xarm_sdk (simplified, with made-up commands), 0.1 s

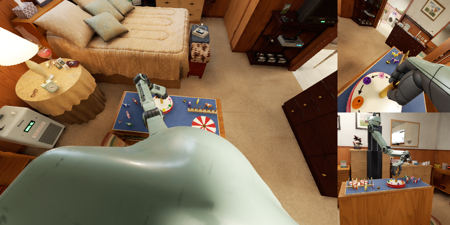R 599 296 896, 3 -5 -100, 34 -94 5, 18, tips 19 35 148, 31 71 149, 7 72 149, -14 52 67. Base. Head 21 62. Camera 68 24 1696, 45 17 -88, 37 -93 0
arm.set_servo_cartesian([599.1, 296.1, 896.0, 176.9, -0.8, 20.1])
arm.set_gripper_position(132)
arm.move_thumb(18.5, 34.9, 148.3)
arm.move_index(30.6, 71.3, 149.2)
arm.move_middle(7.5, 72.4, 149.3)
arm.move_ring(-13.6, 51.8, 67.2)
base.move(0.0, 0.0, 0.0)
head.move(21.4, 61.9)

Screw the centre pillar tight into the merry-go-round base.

arm.set_servo_cartesian([600.0, 295.9, 896.0, 176.9, -0.4, 7.6])
arm.set_gripper_position(25)
arm.move_thumb(20.7, 52.3, 143.4)
arm.move_index(29.5, 66.3, 147.5)
arm.move_middle(7.3, 64.0, 145.6)
arm.move_ring(-13.6, 51.9, 67.1)
base.move(0.2, 0.0, 0.0)
head.move(21.3, 61.9)
